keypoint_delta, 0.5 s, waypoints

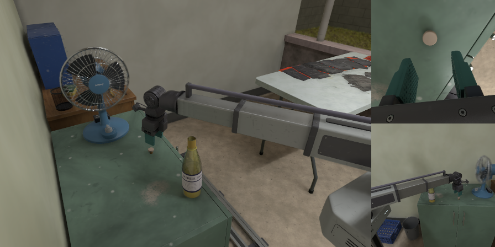R -134 567 796, -12 99 6, 46 0 89, 47. Camera 650, -1 53 84, 100 2 0

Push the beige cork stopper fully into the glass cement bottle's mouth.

R466500515529503484529503484
